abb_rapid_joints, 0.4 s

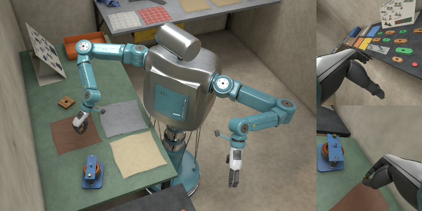R joints 99 74 -116 121 40 -61 84, 453 -366 175, 0 0 -100, 95 -33 0, 1, tips 15 35 124, 16 58 126, 6 44 64. L joints 64 91 -48 129 64 -83 66, 400 430 332, 0 0 -100, -88 -47 0, 96, tips 15 12 123, 21 -106 124, 4 -106 125. Torso joints 391. Base. Camera 1185 452 1512, -61 -30 -73, -48 88 3
T_ROB_R: MoveAbsJ [98.7,73.8,-116.3,120.9,40.0,-61.2,84.3], vmax, fine, tool0;
T_ROB_R: g_MoveTo 1.3;
T_ROB_R: Set_thumb [15.0,34.6,124.3];
T_ROB_R: Set_index [15.8,57.5,125.8];
T_ROB_R: Set_middle [6.3,44.2,63.5];
T_ROB_L: MoveAbsJ [64.2,91.4,-48.2,128.7,64.4,-83.1,65.6], vmax, fine, tool0;
T_ROB_L: g_MoveTo 96.0;
T_ROB_L: Set_thumb [15.2,12.0,123.1];
T_ROB_L: Set_index [21.2,-105.7,124.2];
T_ROB_L: Set_middle [4.1,-106.2,125.3];
Set_torso [390.5];
Set_base [0.0,0.0,0.0];

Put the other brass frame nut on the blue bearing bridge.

T_ROB_R: MoveAbsJ [98.7,73.9,-116.4,120.9,39.9,-61.1,84.4], vmax, fine, tool0;
T_ROB_R: g_MoveTo 0.2;
T_ROB_R: Set_thumb [17.0,48.7,119.7];
T_ROB_R: Set_index [18.9,43.1,120.7];
T_ROB_R: Set_middle [6.3,44.2,63.3];
T_ROB_L: MoveAbsJ [64.2,91.2,-48.1,128.7,64.3,-83.4,65.6], vmax, fine, tool0;
Set_base [0.0,0.0,7.4];
